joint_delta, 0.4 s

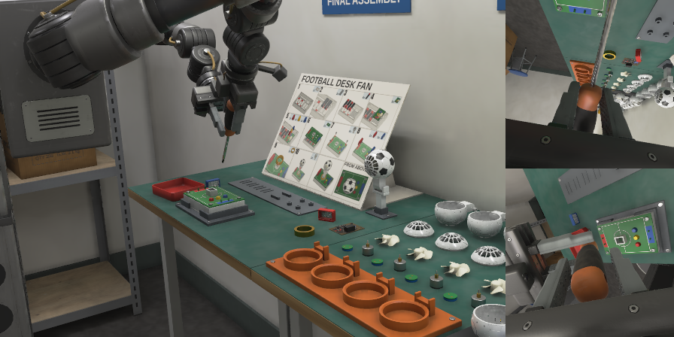R joints 113 27 -113 127 -32 3 11, 422 -20 224, 1 59 -81, 0 -81 -59, 50. L joints 93 35 -102 126 -30 -3 86, 422 8 191, 0 -77 -64, 100 0 1, 26. Torso joints 725. Base. Camera -32 -1339 469, 34 91 -25, 93 -37 -6

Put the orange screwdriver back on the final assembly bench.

R521523506510492524504500 L500500500501500499501490 B500500500
